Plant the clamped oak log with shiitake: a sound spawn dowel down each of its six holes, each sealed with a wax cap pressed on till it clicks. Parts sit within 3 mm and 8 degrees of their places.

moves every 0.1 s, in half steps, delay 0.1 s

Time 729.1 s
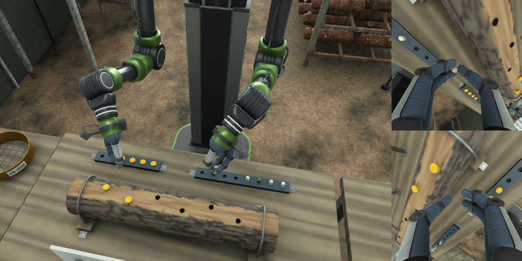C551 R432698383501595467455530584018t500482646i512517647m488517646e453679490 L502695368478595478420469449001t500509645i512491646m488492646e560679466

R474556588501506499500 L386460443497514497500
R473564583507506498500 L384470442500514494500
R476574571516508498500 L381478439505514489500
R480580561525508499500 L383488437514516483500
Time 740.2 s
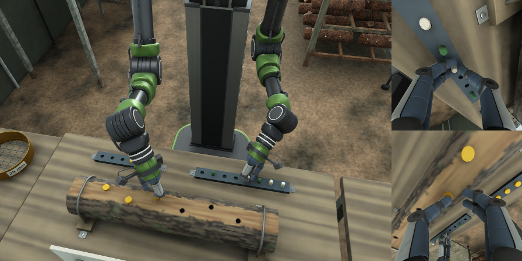C551 R463699354501600497439503580019t500482644i512519647m488518646e453669451 L539729380478595478433469432001t500509646i512491647m488489647e561676490

hold
Rt500496503
hold
hold
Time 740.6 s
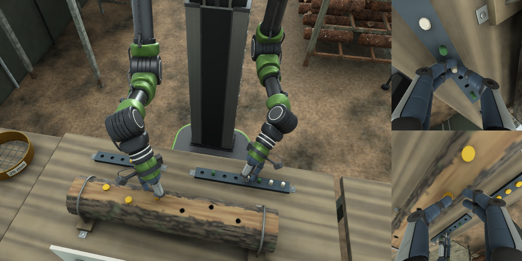C551 R463699354501600497439503580019t500482644i512519647m488518646e453669451 L539729380478595478433469432001t500509645i512492647m488490647e561676490

Rt500495504
L497500497
Rt500494504
hold
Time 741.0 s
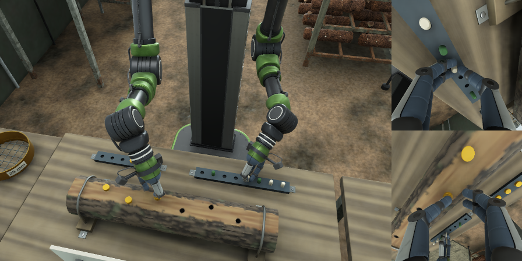C551 R463698354502600497439503580019t500482645i512519647m488518646e453669451 L538729380478595478433469432001t500509645i512492647m488490647e561676490

L497500497
Rt500494503
Rt500493503
R494528506
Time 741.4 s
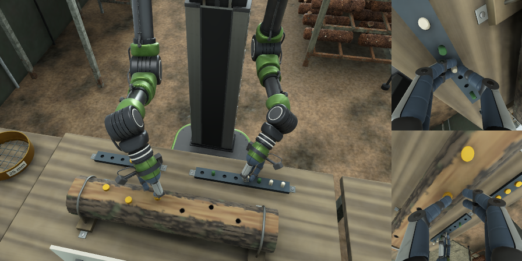C551 R463698354502600497439503580019t500482645i512519647m488518646e453669451 L538729380478595478433469432001t500509645i512492647m488489647e561676490

R496504504t500493504 L499490499
R496476504506502503500t500497502i500499499 L499476499
R493462513496502502500t500502499i500497499m500498499 L496454496499502499500
R486454526483504498500t500503498i500499500m500499500 L491436495497504497500
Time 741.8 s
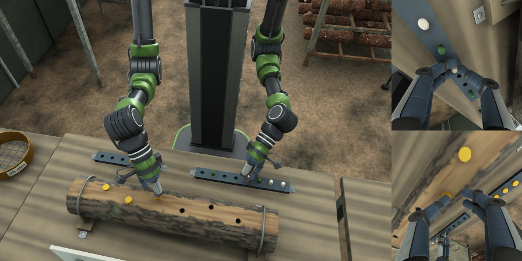C551 R462696354501600498440502580021t500479647i512518646m488518646e453669451 L538725379478595478433469432001t500509645i512492647m488489647e561677490

R471466556474506495500 L480414489494508494500
R458482582470510494500t500501500 L464398480493510496500
R448500594469510492500 L447396463493512496500
R444514596472510492500 L431404451494512494500
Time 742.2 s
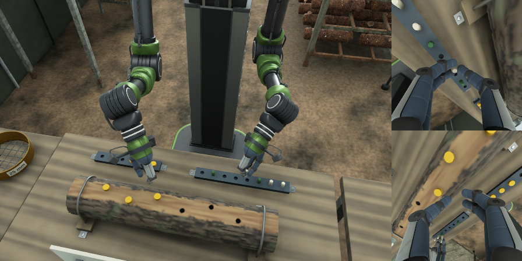C551 R456692366504598481444518581018t500482646i512518647m488517646e451676469 L533709376480595476429468437001t500509645i512492647m488489647e562677485

R445526592476510493500 L420418439494512494500
R448536589481512493500 L412430433496512496500
R451544586490512496500 L408442431496512496500
R452548584496510496500 L405450428497512497500
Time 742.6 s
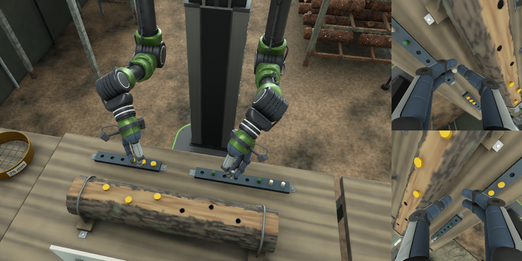C551 R446698383506595468451531582018t500482646i512518647m488517646e453679492 L516695363481595474423470444001t500509645i512492647m488489647e561679467

R455556582501510499500 L401458427498512496500
R458564576507510498500 L398466424501512496500
R462574566517510500500 L395478422508514491500
R467580554526510502500 L398488422515514487500
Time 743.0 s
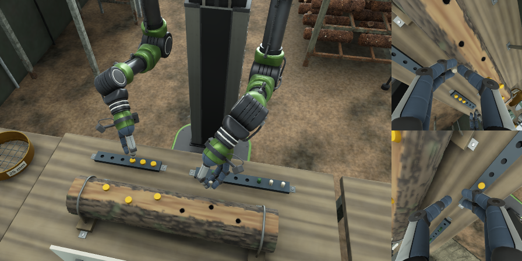C551 R439708394506596471456528585018t500482646i512518647m488517646e458678505 L500690351483596477418473449001t500509645i512492647m488489647e553676447

R475576540531510505500 L408498428519512485500
R485570527534508505500 L424508441521510484500
R492554514534506505500 L447516460522508485500
R497538506533504506500 L466518475521506487500
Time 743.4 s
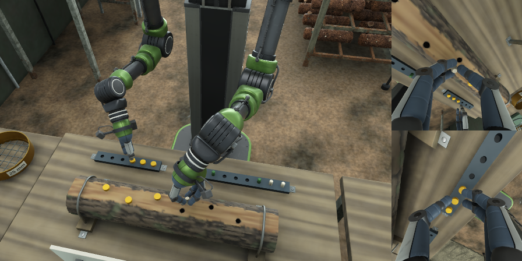C551 R436722400502600493460507591018t500482646i512518647m488517646e457678502 L485692339492599493412490453001t500509645i512492647m488489647e541667427

R500522503 L484516488514502491500
R503512503511502503500 L494510497507502496500
L501506501
hold
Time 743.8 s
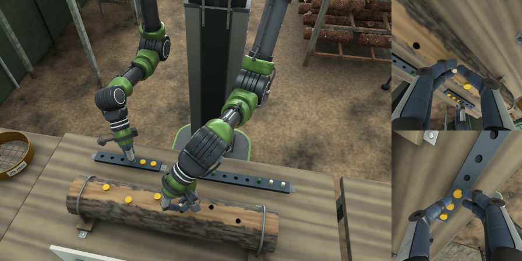C551 R436724401501600500461500592018t500482646i512518647m488517646e455679499 L483694338495600497412495453001t500509645i512492647m488489647e538663423

L501500501
hold
R500500500
hold
hold
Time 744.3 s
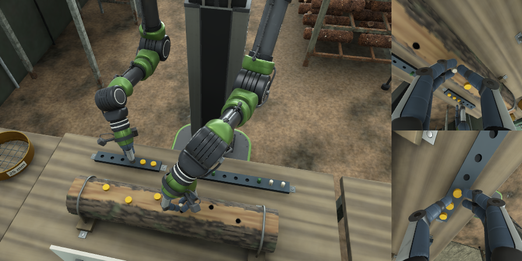C551 R436724401501600500461500592018t500482646i512518647m488517646e455679498 L483694338495600497412495453001t500509645i512492647m488489647e538663423

L504498504
R504500501 L506498506
hold
hold
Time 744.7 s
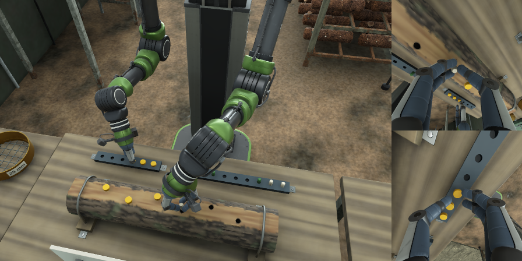C551 R436724401501600500461500592018t500482646i512518647m488517646e455679499 L484694339495600497412494453001t500509645i512492647m488489647e539664423

hold
R501510501499498501500 L502504504496500510500
R501520501 L502512504490500519500
R501526501 L504518504492500517500
R501524501 L503520503
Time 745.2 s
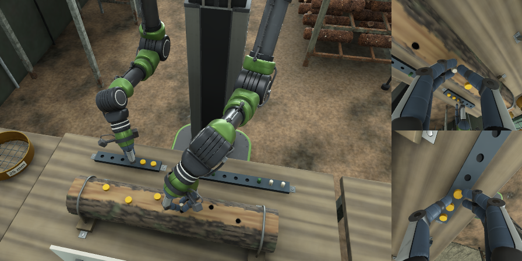C551 R436727400500600500461500592018t500482646i512518647m488517646e456679499 L484695339489599494412488454001t500509645i512492647m488489647e541666426

R501518501 L501518501
R500512500 L500516500
L501510501
hold
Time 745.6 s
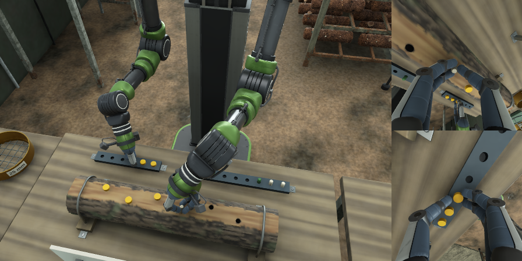C551 R436730400500600500461500592018t500482645i512518647m488517646e456678499 L484699339486599493413485454001t500509645i512493646m488489647e542667427

hold
hold
Rt500504500i500496500m500496500
Rt500505500i500495500 Lt500500499i500498500m500500499
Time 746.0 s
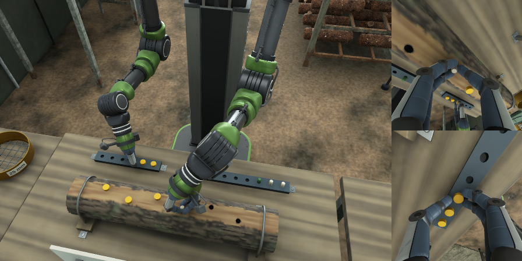C551 R436730400500600500461500592018t500482645i512517647m488517646e456678499 L484699339486599493413485454001t500509645i512493646m488489647e542667427

Rt500505500i500495500m500496500 Lt500505500i500494500m500497500
Rt500501500i500495500m500501500 Lt500508500i500491500m500495500
Rt500502499i500499499m500499499
Rt500505498i500497499m500496499
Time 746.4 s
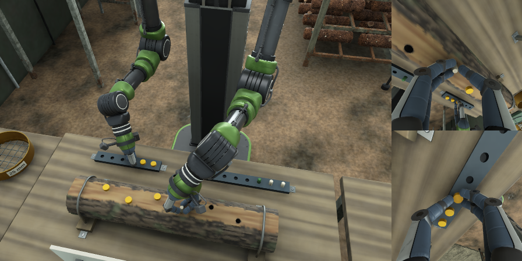C551 R436730400500600500461500592012t500485646i512513647m488516647e456678499 L484699339486599493413485454012t500515645i512486646m488485646e542667427

R501498501m500496499
R501488501t500504499m500497500 L500488503
R501474501t500503499 L503478503499498501500
R503456500489498497500i500497499m500497499 L517468511493496502500
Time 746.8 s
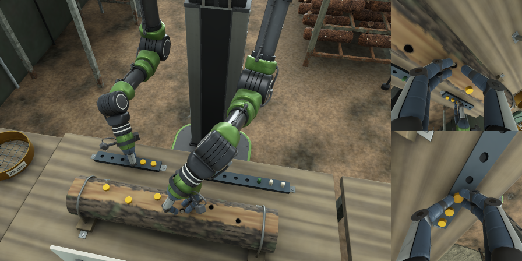C551 R436728400500600500461500592010t500486645i512513647m488515647e456679499 L484698339486599493413485454015t500517645i512484646m488484647e542667427

R506438497480496495500 L537466522487494502500
R517418486473492493500 L567470540483490503500
R529404470470490494500 L593478553482488505500
R544402451470488494500 L610492561483486506500
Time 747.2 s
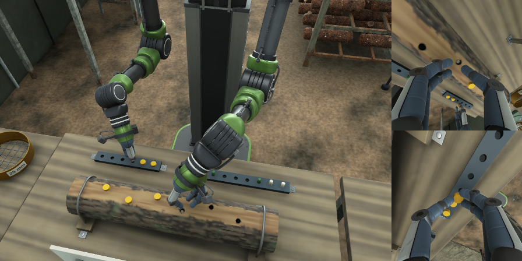C551 R438718398503599488458512590010t500486645i512513647m488515647e457678502 L491693343485598485415480451015t500517645i512484646m488484647e548672437

R555410437470488494500 L617502563483486506500
R563422425474488495500 L617512563486484506500
R569434419479488496500 L616518561490486504500
R573444412487488499500 L613522561496486504500
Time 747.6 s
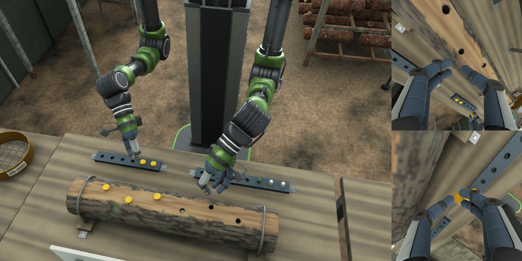C551 R449701384508595471452529583010t500486645i512513647m488515647e454679496 L514694354483595474421471446015t500517645i512484646m488484647e558678456

R576452409493488502500 L612526560499486504500
R579460406497488503500 L612532560502486504500
R579466406497488503500 L610538558503486503500
R580472405500488503500 L607544559503486503500
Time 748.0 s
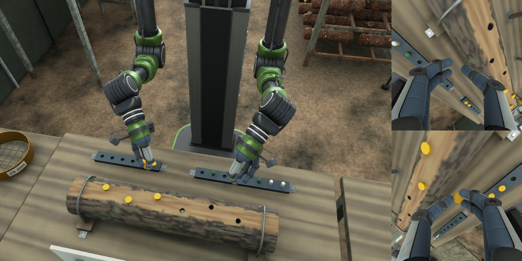C551 R462694368508595469445530578010t500486645i512513647m488515647e453678479 L534699364482594472427468440015t500517645i512484646m488484647e562679473

R579478404504488504500t500504499 L605552559504486504500
R580486402513488507500 L600562554504488504500
R579494404521488509500m500496499 L592572549506488506500
R572502411529490511500i500496498 L573574539507490504500
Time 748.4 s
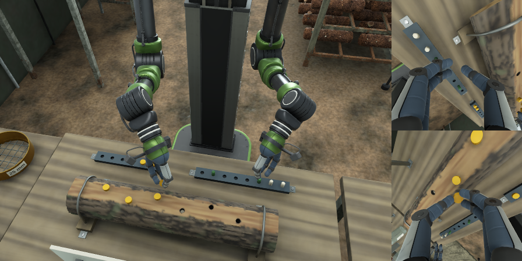C551 R476691350507597476439523576010t500486646i512513647m488515647e456672458 L552710373481594473433468433015t500517645i512484646m488484647e558678484

R561510425531492511500 L553572529507490504500
R543516447531494511500 L530560518507494504500
R528518468528494508500 L514546511506496503500
R512514487520496505500 L506528506503498503500
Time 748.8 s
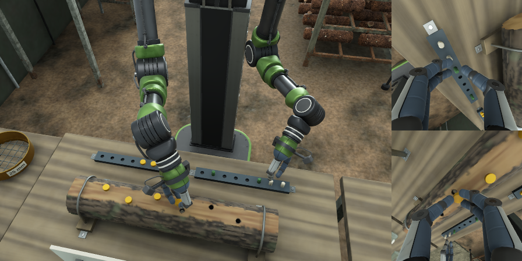C551 R484694339501600496434504575010t500486646i512513646m488514647e461661438 L559721377480595476437469429015t500517645i512484646m488484647e556677486

R504510496 L502514504501498501500
hold
hold
hold
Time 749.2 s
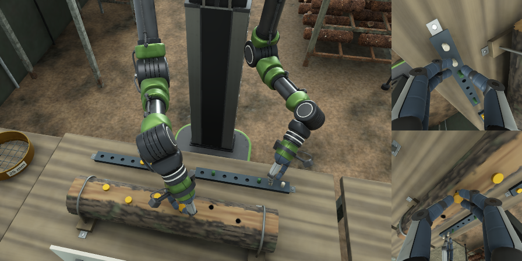C551 R485696339500600500434500575010t500486646i512513646m488514647e461659435 L559723377479595477438469428015t500517645i512484646m488484647e556677486

hold
Rt500504498i500498499
hold
R497498503 L497498500
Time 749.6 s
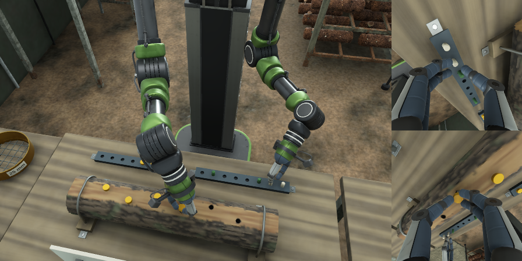C551 R485696339500600500434500575010t500486645i512513646m488514647e461659435 L559723377479595477438469428015t500517645i512484646m488484647e556677486

hold
hold
hold
R499506504 L497512500
R499512504499502501500t500503499 L494522497
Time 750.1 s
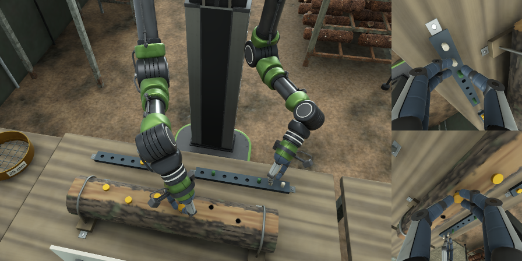C551 R485696339500600500434500575010t500486645i512513646m488514647e461659436 L559724377479595477438469428015t500517645i512484646m488484647e556677485

R499518504i500498500m500497499 L493528496
R500516503t500502500 L493524496
R500514503500500500500m500498499 L496516496
R500510503 L497510500
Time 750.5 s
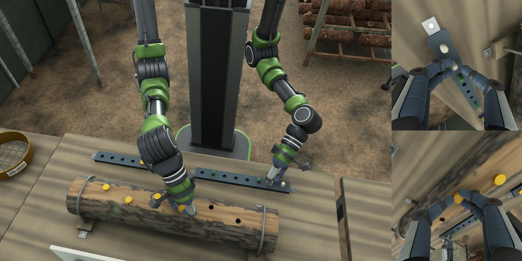C551 R485699339500600500434500575011t500486646i512513647m488514647e461660437 L558728376479595477438469428015t500517645i512484646m488484647e557677485

Ri500499500 L499504501
L499502501
hold
hold
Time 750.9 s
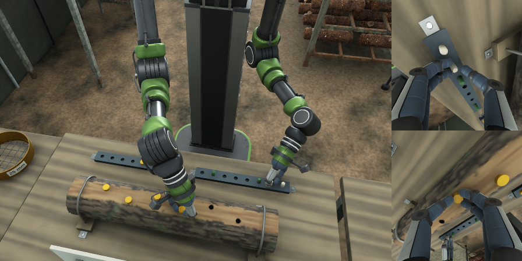C551 R485700339500600500434500575011t500486646i512514647m488515647e461660437 L558729376479595477438469428015t500517645i512484646m488484647e557677485

hold
Rt500501500i500499500m500499500
Rt500499500i500499500m500499500
Rt500498500i500502500m500502500
Rt500497500i500503500m500503500
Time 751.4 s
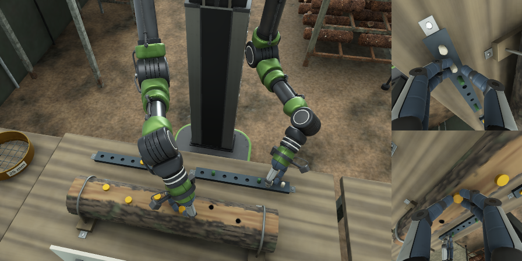C551 R485700339500600500434500575013t500484646i512514647m488515647e461660437 L558729376479595477438469428015t500517645i512484646m488484647e557677485

Rt500496500i500505500m500505500
Rt500496500i500505500
Ri500503500m500501500
hold
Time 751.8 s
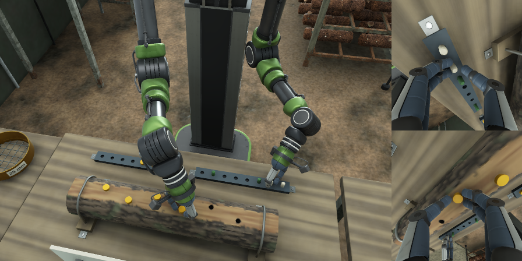C551 R485700339500600500434500575022t500480646i512519647m488519647e461660437 L558729376479595477438469428015t500517645i512484646m488484647e557677485

R499490501 Lt500496500i500505500m500505500
R499474501
R490468510 Lt500496500m500505500
R477476527 Lt500496500i500505500m500505500
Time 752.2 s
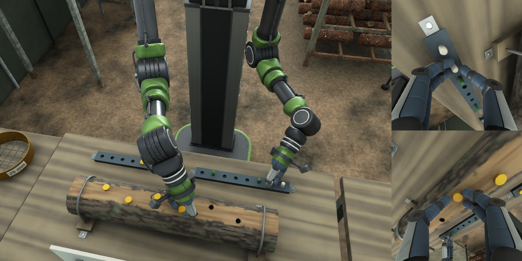C551 R485697339500600500434500575022t500480646i512519647m488519647e461660436 L558729376479595477438469428008t500513645i512488646m488489647e557677485

R471494533 Lt500496500i500505500m500505500
R478510526 Lt500498500i500505500m500505500
R490520513 Lt500501500i500505500m500506500
R496530507 Lt500498499i500502499m500503499
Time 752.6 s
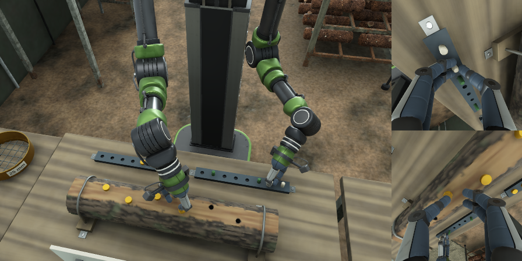C551 R481698344500600499434500575022t500480646i512519647m488519647e460663440 L558729376479595477438469428003t500512646i512491647m488492648e557677485

R497530503
R494534506i500500499 Lt500495499i500502499m500502498
R493536507
hold
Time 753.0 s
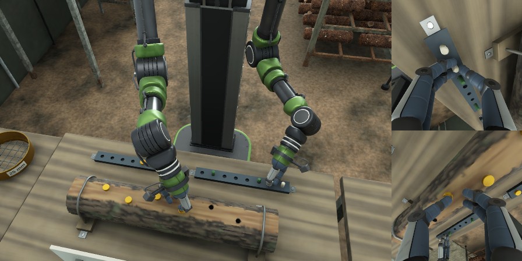C551 R481699343501600497434503575019t500482644i512519646m488519647e459663441 L558729376479595477438469428001t500511645i512491647m488493647e557677484

hold
R495532509t500497502
hold
Rt500496503
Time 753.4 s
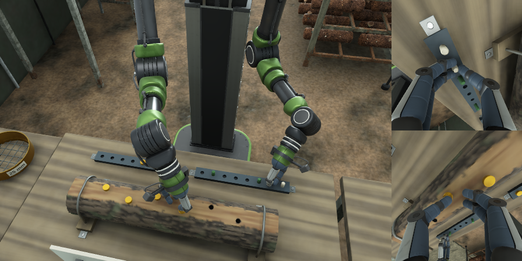C551 R481699343501600497434503575019t500482644i512519646m488519647e459663441 L558729376479595477438469428001t500511646i512491647m488493647e557677484

hold
Rt500495504
L497500497
hold
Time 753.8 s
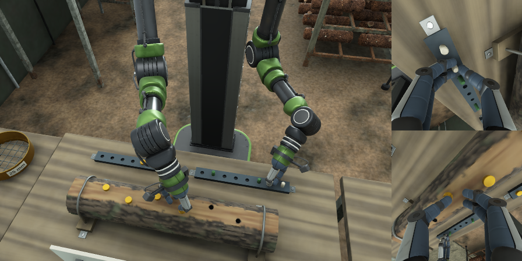C551 R481698343502600497434504575019t500482645i512519646m488519647e459664441 L558729376479595477438469428001t500511646i512491647m488493647e557677484

Rt500494504
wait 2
Rt500493503
R493530507 L499498499
R496504504 L499488499
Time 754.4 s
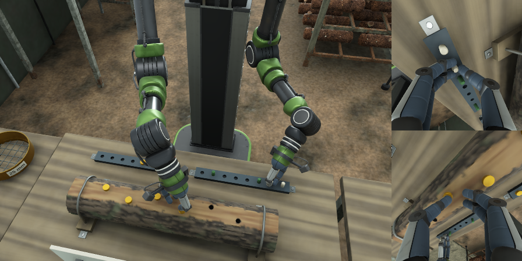C551 R481698343502600497434504575020t500482646i512519646m488519647e459664441 L558729376479595477438469428001t500511646i512491647m488493647e557677484

R497476506t500497502i500498501m500498500 L499476499
R490462516496502502500t500503499i500499500m500498499 L496456499498502496500
R481452532482506496500t500503499i500498500m500499500 L491438497494504494500
R462464566474508492500 L479416493493506493500
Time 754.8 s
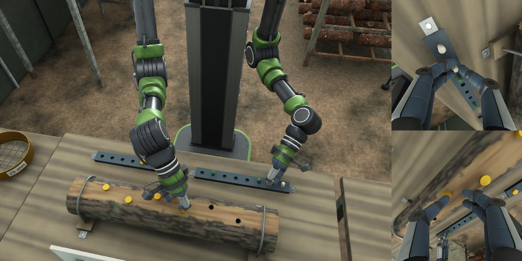C551 R479694345501600495435505576019t500481646i512518647m488517646e459665444 L557723375481595476436469429001t500510645i512492647m488493646e557677485

R445480592471512489500 L467400485493508493500
R434500606471512489500 L449396473493510493500
R432514606471512489500t500501499 L436404460493512490500
R431526603477512489500 L423418451494512492500
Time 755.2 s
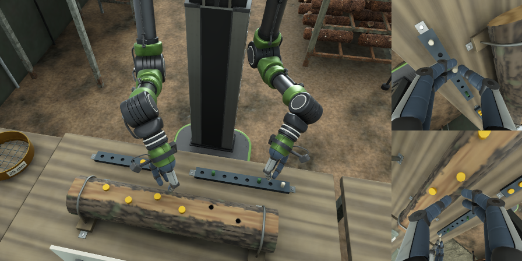C551 R471692359506598479441521578018t500481646i512517646m488517647e454675467 L551707372483595473432469433000t500510645i512492647m488493646e560678481

R434532600483512492500 L415428444494512494500
R437538600490514493500 L410440441496512496500
R438544599497514494500 L405448440497512497500
R440552595503512497500 L402458437498512496500
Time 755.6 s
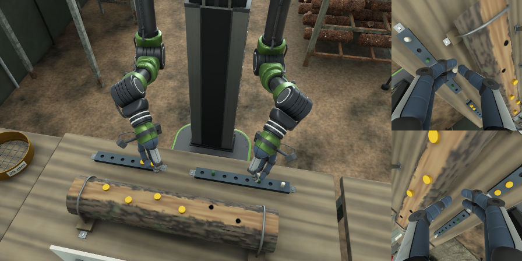C551 R459698379509594468449532580017t500482645i512517646m488517647e453679492 L534694360485595472425471440000t500510645i512492647m488493646e561679467

R442562589507512498500 L398466436501512496500
R447572582517512502500 L397476431508512494500
R453580572526512505500 L398486433515512493500
R464580555531512508500 L408498440520512494500
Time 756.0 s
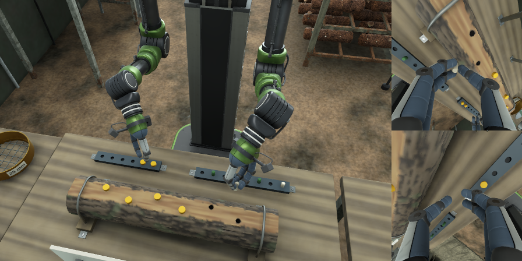C551 R449710393507597475455525586017t500482645i512517646m488517647e456678504 L516690349487596477420476445000t500510645i512492647m488493646e556676448

R477576539534510508500 L424508449523510494500
R488560521533508509500 L445516464523508494500
R496542510530506509500 L468520478523506494500
R499526504521504507500 L484516490
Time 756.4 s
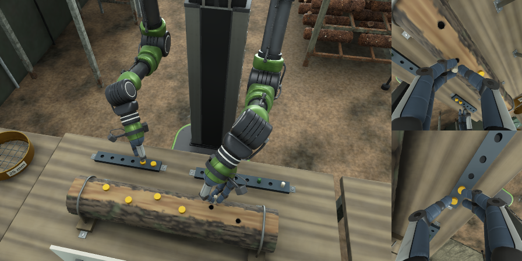C551 R446722399501600495459505591017t500482645i512517646m488517647e455678502 L505692342491599491416488446000t500510645i512492647m488493646e550671433

R501514501 L494510497507502498500
R500506503504500501500 L499506501
hold
hold
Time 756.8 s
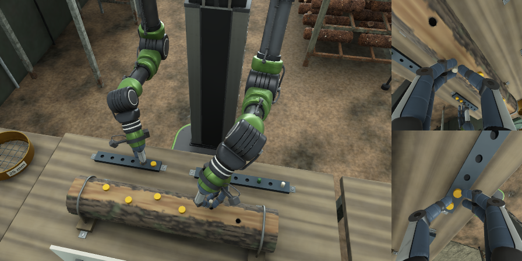C551 R446724399500600500460500591017t500482645i512517646m488517647e455678499 L504694341492599495416490447000t500510645i512492647m488493646e549670431

hold
L501498501
hold
R501500501
L503498503
L504498504
hold
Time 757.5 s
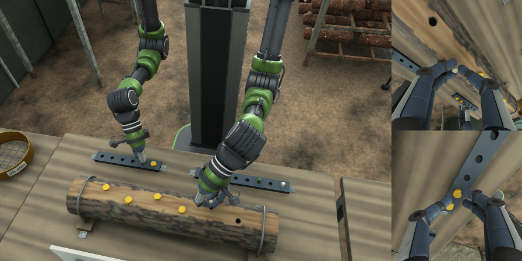C551 R446724399500600500459500591017t500482645i512517646m488517647e455679499 L504694341491599494416490447000t500510645i512492647m488493646e549670431

hold
hold
R501510501 L501506501507500490500
R501522501 L499514501511500483500
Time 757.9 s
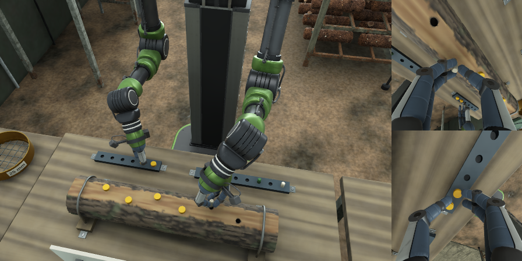C551 R446724399500600500459500591017t500482645i512517646m488517647e455679499 L505694341493600495416491447000t500510645i512492647m488493646e549670431

R501528501 L499520501511500483500
R501526501 L499522501
R501518501 L500520503
R501512501 L500516503
